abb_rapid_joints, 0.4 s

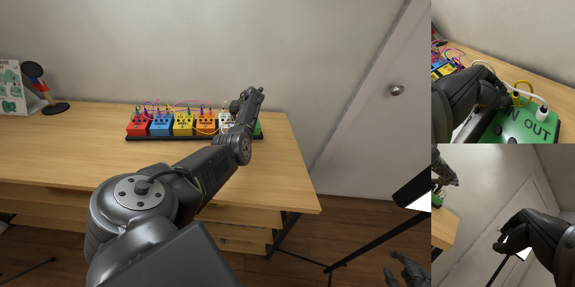R joints 55 60 -94 138 -49 -49 104, 439 -61 131, 68 46 -57, 47 32 82, 15, tips 13 20 105, 13 59 105, 5 36 62, -8 34 55, -18 32 50. L joints 63 18 35 38 -55 -65 88, 636 611 81, 45 17 -88, 34 -94 -1, 4, tips 12 -27 104, 13 -52 105, 6 -37 62, -8 -34 55, -18 -33 50. Torso joints 659. Base. Head 54 42. Camera 102 68 536, 43 61 -66, 81 -58 0
T_ROB_R: MoveAbsJ [55.0,60.3,-93.8,138.2,-49.1,-48.6,104.1], vmax, fine, tool0;
T_ROB_R: g_MoveTo 14.8;
T_ROB_R: Set_thumb [12.8,20.4,104.6];
T_ROB_R: Set_index [12.6,59.0,105.3];
T_ROB_R: Set_middle [5.2,36.4,62.4];
T_ROB_R: Set_ring [-8.3,33.6,55.2];
T_ROB_R: Set_little [-18.1,32.4,50.2];
T_ROB_L: MoveAbsJ [63.0,18.3,35.4,38.1,-55.4,-64.9,88.3], vmax, fine, tool0;
T_ROB_L: g_MoveTo 4.2;
T_ROB_L: Set_thumb [12.5,-27.4,104.4];
T_ROB_L: Set_index [12.9,-51.6,105.1];
T_ROB_L: Set_middle [5.6,-36.8,62.4];
T_ROB_L: Set_ring [-8.1,-33.6,55.1];
T_ROB_L: Set_little [-18.3,-32.5,50.4];
Set_torso [658.5];
Set_base [0.0,0.0,0.0];
Set_head [54.4,41.6];

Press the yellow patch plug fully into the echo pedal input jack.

T_ROB_R: MoveAbsJ [55.0,60.2,-93.8,138.1,-49.0,-48.5,104.1], vmax, fine, tool0;
T_ROB_R: Set_thumb [12.7,20.4,104.6];
T_ROB_R: Set_index [12.2,59.6,105.0];
T_ROB_R: Set_middle [5.1,36.4,61.7];
T_ROB_R: Set_little [-18.0,32.3,50.3];
T_ROB_L: MoveAbsJ [63.7,17.8,29.9,32.9,-62.9,-66.7,97.4], vmax, fine, tool0;
T_ROB_L: g_MoveTo 6.6;
T_ROB_L: Set_thumb [12.0,-25.1,105.3];
T_ROB_L: Set_index [11.6,-52.1,106.0];
T_ROB_L: Set_middle [5.5,-36.7,62.4];
T_ROB_L: Set_ring [-8.1,-33.7,55.2];
T_ROB_L: Set_little [-18.2,-32.5,50.4];
Set_base [-0.1,0.2,0.0];
